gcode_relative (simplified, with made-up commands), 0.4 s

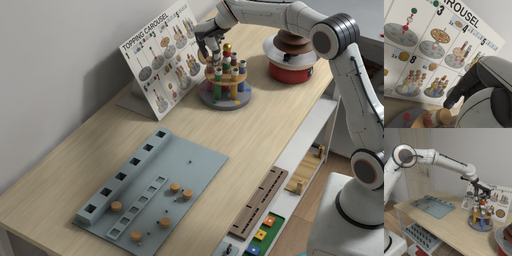R 697 -398 166, -9 -13 -99, 82 -57 0, 17, tips 21 40 176, 22 94 179, 9 62 99, -14 59 89, -31 57 81. Base. Camera 115 1178 1290, 29 -70 -66, -92 -39 0

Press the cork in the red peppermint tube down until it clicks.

G91 G1 X0.5 Y0.3 Z9.9 A0.0 B0.0 C0.0 S17.5
M100 (middle) 0.5 -0.6 5.0
M100 (ring) 0.0 -1.5 1.8
M100 (little) 1.1 -1.5 2.8
